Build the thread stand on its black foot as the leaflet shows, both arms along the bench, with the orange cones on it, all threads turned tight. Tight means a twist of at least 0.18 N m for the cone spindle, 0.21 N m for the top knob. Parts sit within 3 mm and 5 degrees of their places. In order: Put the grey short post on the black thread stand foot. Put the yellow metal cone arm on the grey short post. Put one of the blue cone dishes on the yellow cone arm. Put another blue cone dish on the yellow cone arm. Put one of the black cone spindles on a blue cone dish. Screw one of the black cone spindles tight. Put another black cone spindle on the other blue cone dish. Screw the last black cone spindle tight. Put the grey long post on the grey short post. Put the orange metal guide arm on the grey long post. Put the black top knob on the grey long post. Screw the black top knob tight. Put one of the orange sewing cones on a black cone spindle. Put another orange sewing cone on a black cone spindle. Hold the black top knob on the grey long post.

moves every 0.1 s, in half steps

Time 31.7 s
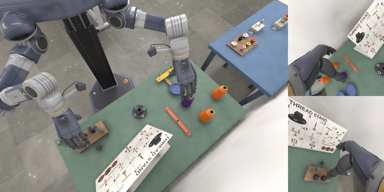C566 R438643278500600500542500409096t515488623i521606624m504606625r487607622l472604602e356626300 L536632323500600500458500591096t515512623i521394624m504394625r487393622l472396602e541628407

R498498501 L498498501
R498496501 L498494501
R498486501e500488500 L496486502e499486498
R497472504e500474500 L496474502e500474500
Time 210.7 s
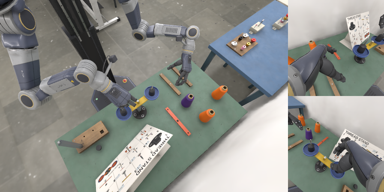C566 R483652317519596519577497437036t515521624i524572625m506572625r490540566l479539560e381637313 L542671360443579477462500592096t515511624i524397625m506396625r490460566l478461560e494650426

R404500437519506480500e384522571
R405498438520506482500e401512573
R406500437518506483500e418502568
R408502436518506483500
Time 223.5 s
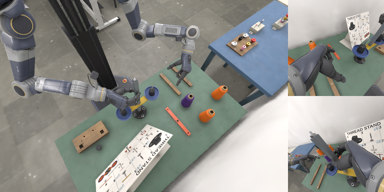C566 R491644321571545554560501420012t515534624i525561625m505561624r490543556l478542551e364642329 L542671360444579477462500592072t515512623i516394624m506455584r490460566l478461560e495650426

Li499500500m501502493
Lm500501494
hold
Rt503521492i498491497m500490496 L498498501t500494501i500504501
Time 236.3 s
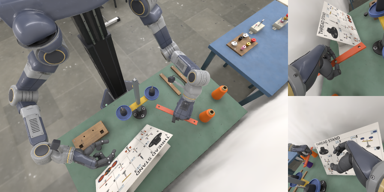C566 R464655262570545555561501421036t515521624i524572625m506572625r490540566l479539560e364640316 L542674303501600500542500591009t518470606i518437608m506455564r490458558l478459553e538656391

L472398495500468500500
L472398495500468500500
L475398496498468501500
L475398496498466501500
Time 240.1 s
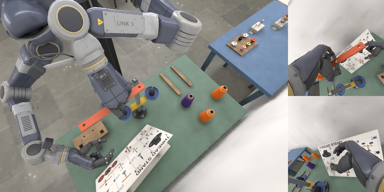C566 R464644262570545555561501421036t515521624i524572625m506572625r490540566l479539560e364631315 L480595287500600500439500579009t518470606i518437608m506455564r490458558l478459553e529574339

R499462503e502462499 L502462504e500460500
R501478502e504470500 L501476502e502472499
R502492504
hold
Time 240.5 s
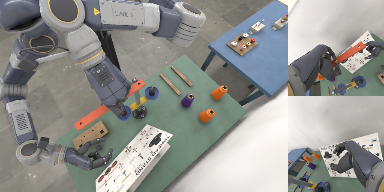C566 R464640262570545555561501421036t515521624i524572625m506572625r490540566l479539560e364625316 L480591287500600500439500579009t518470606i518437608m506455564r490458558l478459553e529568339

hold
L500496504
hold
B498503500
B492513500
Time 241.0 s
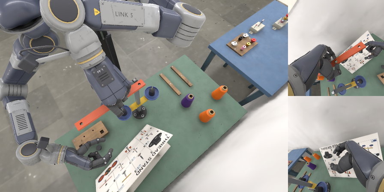C566 R464640262570545555561501421036t515521624i524572625m506572625r490540566l479539560e364625316 L480591287500600500439500579009t518470606i518437608m506455564r490458558l478459553e529568340

B483526500
B476537500
B472543501
B471544501
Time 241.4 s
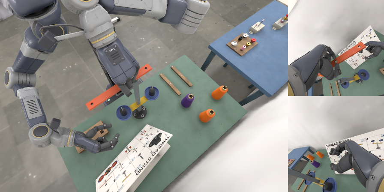C566 R470639279570545555561501421036t515521624i524572625m506572625r490540566l479539560e370625333 L486590305500600500439500579009t518470606i518437608m506455564r490458558l478459553e536568357

B473541500
B479533500
B487520500
B495507500
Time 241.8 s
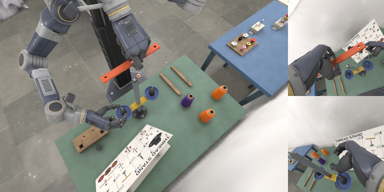C566 R476639296570546555561501421036t515521624i524572625m506572625r490540566l479539560e376625349 L492590322500600499439501579009t518470606i518437608m506455564r490458558l478459553e541568373

hold
hold
hold
hold
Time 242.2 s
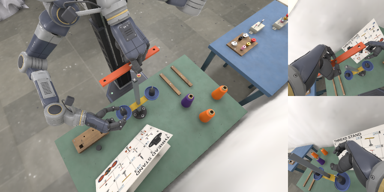C566 R476640294570545555561502421036t515521624i524572625m506572625r490540566l479539560e376625349 L491591320500600500439500579009t518470606i518437608m506455564r490458558l478459553e541568373

hold
hold
hold
hold
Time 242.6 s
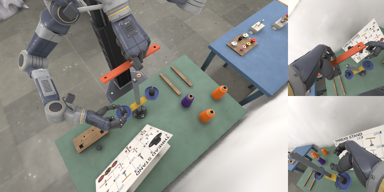C566 R476639296570545555561501421036t515521624i524572625m506572625r490540566l479539560e376625349 L492590322500600500439500579009t518470606i518437608m506455564r490458558l478459553e541568373

hold
L500508504
L502520508e509500504
L504540507e519492510
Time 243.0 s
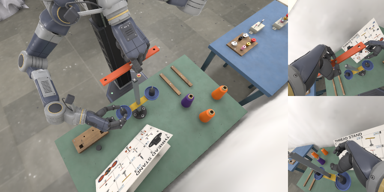C566 R476640296570545555561501421036t515521624i524572625m506572625r490540566l479539560e376625349 L491593321500600500439500579009t518470606i518437608m506455564r490458558l478459553e542569373

L505556504e523490513
L504566503498502501500e520492512
L502562504e516502507
L503546505e508510502
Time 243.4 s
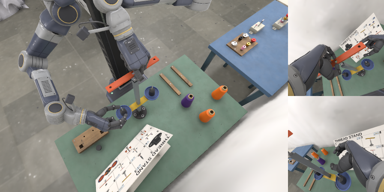C566 R476640296570545555561501421036t515521624i524572625m506572625r490540566l479539560e376625349 L492605321500600499440501580009t518470606i518437608m506455564r490458558l478459553e546568376

L502526504
L500510504499500498500
L500502504
hold
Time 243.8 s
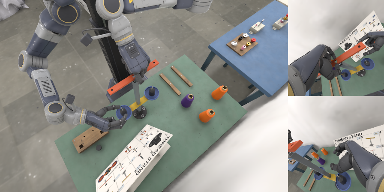C566 R476640296570545555561501421036t515521624i524572625m506572625r490540566l479539560e376625350 L492611321501600499440501580009t518470606i518437608m506455564r490458558l478459553e547569376

hold
L502500504501500502500
L502502504
L502506504501500502500
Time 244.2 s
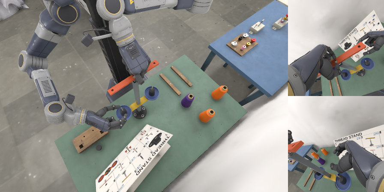C566 R476640296570545555561501421036t515521624i524572625m506572625r490540566l479539560e376625350 L492612321500600500440500580009t518470606i518437608m506455564r490458558l478459553e547570376

L502508504502500504500
L502506504
L502504504
L500508504
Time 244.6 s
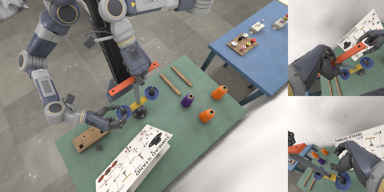C566 R476640296570545555561501421036t515521624i524572625m506572625r490540566l479539560e376625350 L493613321499600501440499580009t518470606i518437608m506455564r490458558l478459553e548571376

L500510504
L500512504
L500514504
L499512503
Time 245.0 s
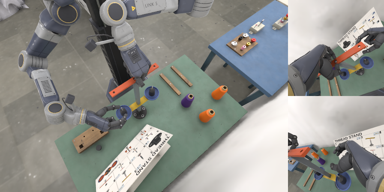C566 R476640296570545555561501421036t515521624i524572625m506572625r490540566l479539560e376625350 L493617321499600501440499580009t518470606i518437608m506455564r490458558l478459553e548573376

L499508503
hold
hold
hold
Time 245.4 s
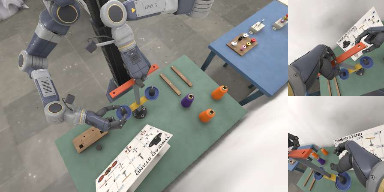C566 R476640296570545555561501421036t515521624i524572625m506572625r490540566l479539560e376625350 L493618321499600500440499580009t518470606i518437608m506455564r490458558l478459553e548574376

R496504502499502503500t500495500i500505500m501505500 L502498504t499499500i500503499
R492510498499506507500 Lt501500500i500501500
R485520494500512512500 Lt500502500i500498500
R478530489500518516500 Lt500503501i500497500
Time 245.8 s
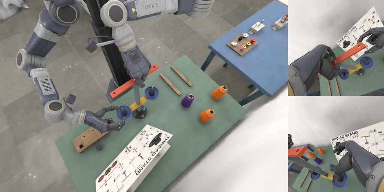C566 R474644294571550550555505417045t515517624i524577625m507577625r490540566l479539560e375624351 L493618321499600500440499580011t518472607i518436608m506455564r490458558l478459553e548574376

R472538486501524522500 Lt499504500i500496500
R469544485500526525500 L499494503t499507500i499492500m500501502r500500502l500500502
R468548483500526525500e476470502 L500476504t499507500m500501505r500500503
R470548482500526525500 L503460505t499504500i499495500m500501507r500501504l501502503
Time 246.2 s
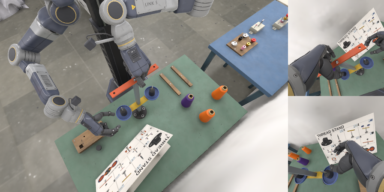C566 R466655289569563537536515408046t515516624i524577625m507577625r490540566l479539560e370619353 L493614322499600500440499580022t517479607i517428608m506456568r490458560l478459554e548573376

R470546482501526527500 L514460513499502503500m500500506r500500504l501502503e518480513
R470546482501528527500 L529468523496504509500m500500505l500500503e539488526
R471548484500528525500 L549480539491506516500r500500502l500500502e574508551
R473546483500526525500 L568490554486508521500r500500502l500500502e597532577
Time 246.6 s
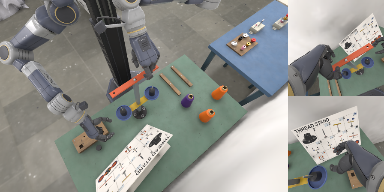C566 R459666284562575524513520403046t515516624i524577625m507577625r490540566l479539560e367613351 L500608327490599496443498582023t517480607i517427608m506456574r490459563l478460558e558571383

R473546483501526527500 L581494565487512526500e609548607
R470546482501528527500 L589496570486512528500r500500501e606564636
R469548481499528528500 L590496572484512529500r500501501e588580657
R469548481499526528500 L590496572483512527500l501501501e562590671
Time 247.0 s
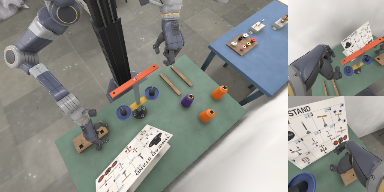C566 R452677279549586513488521403046t515516624i524577625m507577625r490540566l479539560e370617350 L519607342468594486452497587023t517480607i517427608m506456574r490459565l478460559e580585412

R469548481500526525500 L589494570483512527500r500501501e530598675
R469548481500528525500 L588496568484512529500e496602667
R471548480501528527500 L580496563487510526500
R471550480501526527500 L567496552488508520500
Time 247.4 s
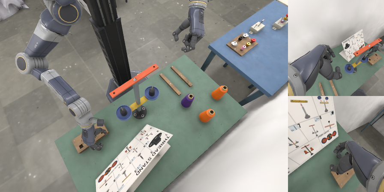C566 R445689274533594505464517408046t515516624i524577625m507577625r490540566l479539560e376624347 L537606356448583478459499591023t517480607i517427608m506456574r490460566l479461560e581606447

R471550480501526527500 L547498536490506515500
R471550480501528527500 L528498521493504508500
R470550478500526525500 L510500510497502504500
R472550479500526525500 L503500505
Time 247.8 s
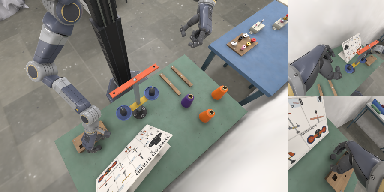C566 R438701269514599501444509418046t515516624i524577625m507577625r490540566l479539560e386629342 L542606359443578476462500592023t517480607i517427608m506456574r490460566l479461560e576614457

R474544482499524523500
R478536485500520521500
R484526491501514513500e531500474
R491514496500508509500
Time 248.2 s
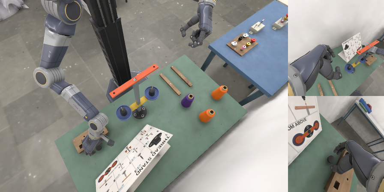C566 R433708265501600500433501426046t515516624i524577625m507577625r490540566l479539560e394632336 L542605359443579476462500592023t517480607i517427608m506456574r490460566l479461560e576614457

L496500502
R498500501
hold
hold
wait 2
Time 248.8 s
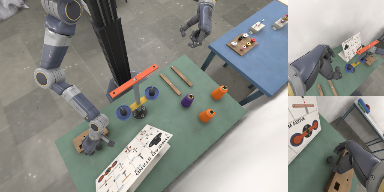C566 R433708265500600501432500427046t515516624i524577625m507577625r490540566l479539560e395631335 L542606359443579476462500592023t517480607i517427608m506456574r490460566l479461560e575614457

R499506503
R499512503
R500522500
R500530500497500499500t500504500i500496500m500496500
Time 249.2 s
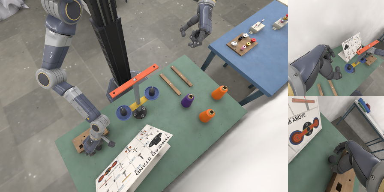C566 R433712265500600501432500426046t515516624i524577625m507577625r490540566l479539560e397632335 L542606359443579476462500592023t517480607i517427608m506456574r490460566l479461560e575614457

R501526502t500512500i500488500m500488500
R500516500i500488500
R498506501t500510500i500495500m500495500
Rt500498500
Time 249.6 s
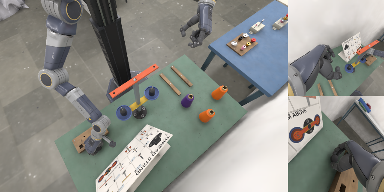C566 R433716265500600499432500426026t515525624i524567626m507567625r490540566l479539560e398633335 L542606359443579476462500592023t517480607i517427608m506456574r490460566l479461560e576614457

Rt501512497i499493498m499494498r500500499l500500499
Rt503526491i498485495m499486494r500500497l500500497
Rt504536485i497481493m499482492l501500497
Rr500500497
Rt504536485i497480494m499483493r500500497l501501497
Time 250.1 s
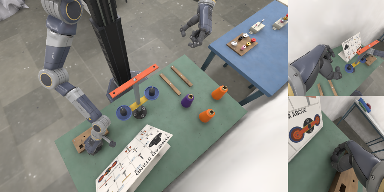C566 R433716265500600499432500426023t515528624i524566625m506565624r490540563l479539557e398634336 L542606359443579476462500592023t517480607i517427608m506456574r490460566l479461560e575614457

hold
Rt504534485i497481493r500500497l500500498
Rt504530488i497483494m500486494r500500497l500500498
R500498500t503524492i497487496m500489496l500500498
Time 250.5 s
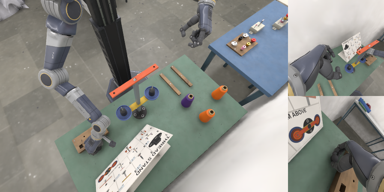C566 R433716265500600499432500426022t515527624i525565625m506565625r490540559l479540553e398633336 L542606359443579476462500592023t517480607i517427608m506456574r490460566l479461560e575614457

R500482500t503521493i497488496m500490496r500501498l500501498
R499466503t502519494i498489497m500491497
R500454504500496500500t502518495i498489497m500492497l500501499e477486496
R503446505500490500500t502518495i498490497r499501499l500501499e473482497
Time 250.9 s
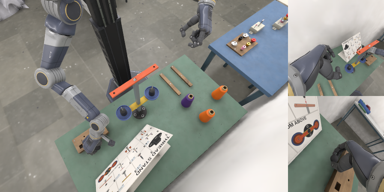C566 R433708265500600499434500425024t515527624i524565626m506565625r490541557l479541552e395632336 L542606359443579476462500592023t517480607i517427608m506456574r490460566l479461560e576614457

R506430506500482500500i498489497e464478501
R508416510500474500500t502521493i498488496m500491496r500501499l500501499e458470503
R508402511500470500500t503525492i498486496m500489496r500502499e454462503
R511394512502468499500t503527490i498485495m500488495e454456500
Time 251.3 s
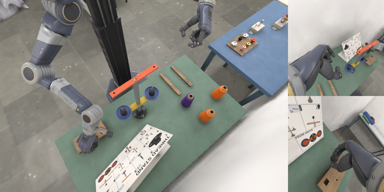C566 R435688267500600499451499413023t515527624i524565625m506565625r490542556l478542551e386625336 L542606359443579476462500592023t517480607i517427608m506456574r490460566l479461560e576614457

R511392512500466500500t503529489i498484495m500487495e457452496
R511392512500466500500e460450494
R511392512502466499500t503528490e464446492
R511392512502466499500t503526491i497485495m499488495e467444493
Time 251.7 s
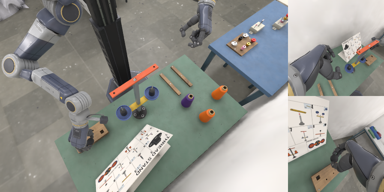C566 R438664269500600500475500403023t515527624i525565626m506565625r490543556l478542551e376614336 L542606359443579476462500592023t517480607i517427608m506456574r490460566l479461560e576614457

R511392512500466500500t503524492i497486496e471442493
R512392514500466500500t503522493i497487496m500490496e474442494
R512392514500466500500t502521493i498488496e478440494
R511392512500466500500t502520494m500491497e481438494
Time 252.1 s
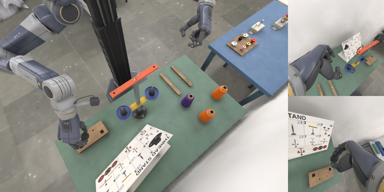C566 R441640272500600499501499400023t515527624i524565626m506565625r490543556l478542551e370601335 L542606359443579476462500592023t517480607i517427608m506456574r490460566l479461560e576614457

R511392512502466499500t502519494i498489496e484440495
R512392514501466497500t502520494e489448497
R513394516499466498500i498488496e494452497
R514400517500466500500t503524492i498486496m500489496e501456490
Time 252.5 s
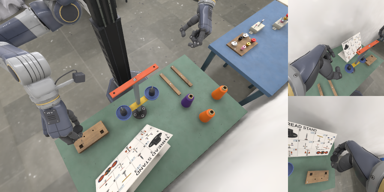C566 R443616275500600499528499404023t515527624i524565625m506565625r490543556l478542551e367588334 L542606359443579476462500592023t517480607i517427608m506456574r490460566l479461560e576614457

R522420524502466499500t503527491i498485495m500488495e505464488
R535440535502466499500t503527490e507472487
R548464546500464500500
R558484555500462500500t503526491
